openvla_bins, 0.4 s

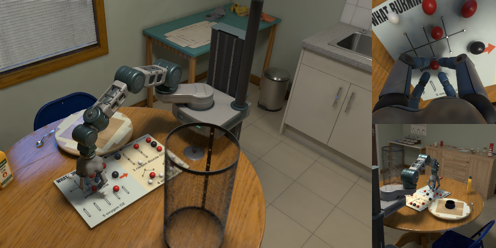R -390 250 1424, -5 80 60, 92 27 -27, 36, tips 0 -27 157, 27 0 157, 0 27 158, -27 0 157. Base. Camera 1135, 5 -80 -60

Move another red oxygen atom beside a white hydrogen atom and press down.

128 140 137 128 128 128 40 128 131 128 124 128 128 128 123 127 131 128 128 128 128 128
